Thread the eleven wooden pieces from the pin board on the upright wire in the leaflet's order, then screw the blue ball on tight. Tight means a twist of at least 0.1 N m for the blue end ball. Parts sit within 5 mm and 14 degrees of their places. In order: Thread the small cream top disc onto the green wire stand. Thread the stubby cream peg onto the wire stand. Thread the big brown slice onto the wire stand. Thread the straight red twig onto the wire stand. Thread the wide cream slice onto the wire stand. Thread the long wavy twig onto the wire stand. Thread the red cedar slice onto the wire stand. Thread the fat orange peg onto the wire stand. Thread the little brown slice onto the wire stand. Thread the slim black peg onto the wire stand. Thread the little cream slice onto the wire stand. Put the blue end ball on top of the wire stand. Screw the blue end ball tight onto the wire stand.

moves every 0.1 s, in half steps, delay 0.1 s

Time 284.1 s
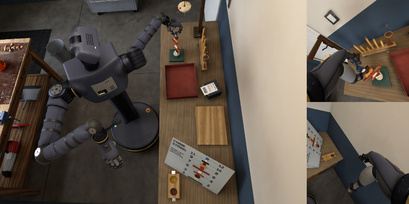C566 R423766294500600500542500409096t515488623i521606624m504606625r487607622l472604602e341746292 L506833532500600500409500459028t515475624i524432626m506431625r490459566l478461559e429812475

hold
hold
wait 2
Lt500497500i500505500m500504500
L500500500502500500500t500496500i500506500m500505500
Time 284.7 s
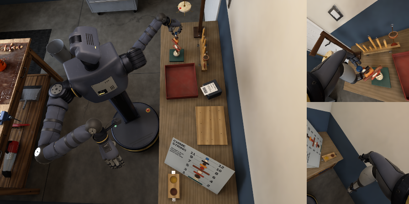C566 R423766294500600500542500409096t515488623i521606624m504606625r487607622l472604602e341746292 L506833532500600500410500457028t516475624i524432626m506432625r490459566l478461559e429812475

Lt499496500i500506500m500505500
Lt499496500i500506500m500505500
Lt500496500i500506500m500505500
Lt500501500i500501499m500505500
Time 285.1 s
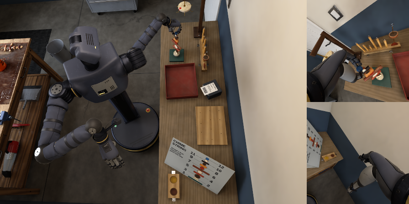C566 R423766294500600500542500409096t515488623i521606624m504606625r487607622l472604602e341746292 L506833532499600501410500457017t515471624i524439626m506438626r490459566l478461559e429813474

Lt501493498i499505498m500503498
Lt502480493i498511496m500508495r500500497l501500498
Lt502475491i497513495m500510494
Lt502477492i497512496m500510496r500500497l501499497
